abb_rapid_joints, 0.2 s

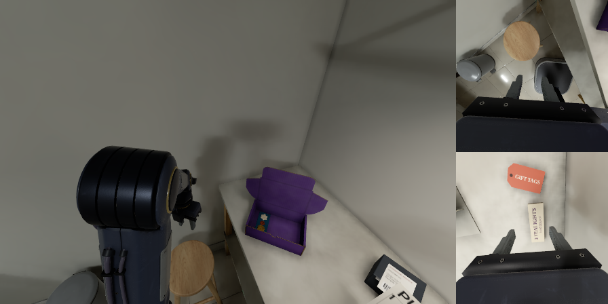R joints 73 36 -8 65 2 60 -113, 167 -737 93, 0 1 -100, 55 -83 -1, 72. L joints -51 28 -75 118 10 47 -28, 362 297 168, -1 1 -100, -1 -100 -1, 40. Torso joints 530. Base. Camera 55 27 761, 78 27 -57, 33 -95 0
T_ROB_R: MoveAbsJ [73.2,35.6,-8.4,65.2,1.7,60.3,-113.4], vmax, fine, tool0;
T_ROB_R: g_MoveTo 71.8;
T_ROB_L: MoveAbsJ [-50.8,28.1,-75.3,117.9,10.5,47.3,-27.7], vmax, fine, tool0;
T_ROB_L: g_MoveTo 39.6;
Set_torso [529.6];
Set_base [0.0,0.0,0.0];

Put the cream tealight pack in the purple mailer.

T_ROB_R: MoveAbsJ [74.9,40.4,-8.0,61.3,2.4,58.9,-114.6], vmax, fine, tool0;
T_ROB_L: MoveAbsJ [-50.7,28.1,-75.3,117.9,10.4,47.2,-27.8], vmax, fine, tool0;
Set_base [0.0,-0.1,0.0];
